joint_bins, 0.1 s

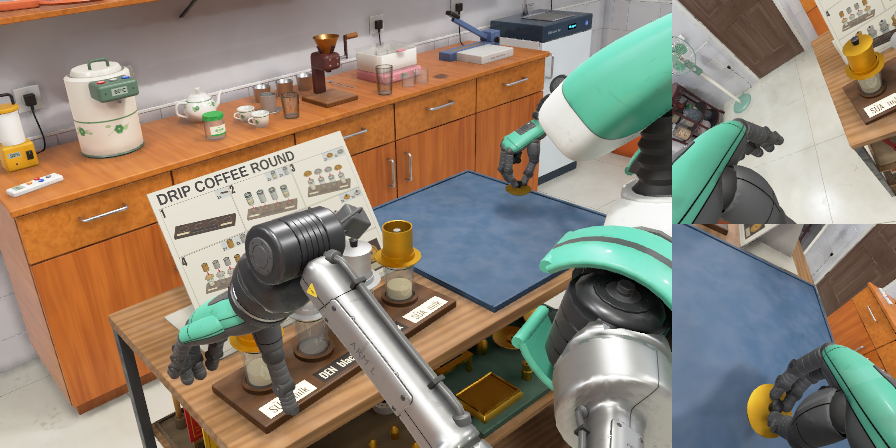R joints 78 87 -67 70 122 -73 -66, 476 -554 75, 1 0 -100, 72 69 0, 7, tips 15 34 124, 24 58 125, 6 54 125, -10 41 61, -21 40 55. L joints 114 114 -69 124 98 -85 11, 349 447 243, 0 0 -100, -100 1 0, 96, tips 15 12 123, 21 -106 124, 4 -106 125, -13 -107 122, -28 -104 102. Torso joints 200. Base. Camera -84 818 685, 56 -70 -43, -80 -60 -7

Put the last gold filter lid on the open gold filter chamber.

134 128 135 131 122 118 138 0 128 128 128 128 128 128 128 128 128 128 128 128 128 128 128 128 128 128 128 128 128 128 255 128 128 128 128 128 128 128 128 128 128 128 128 128 128 128 128 128 128 128
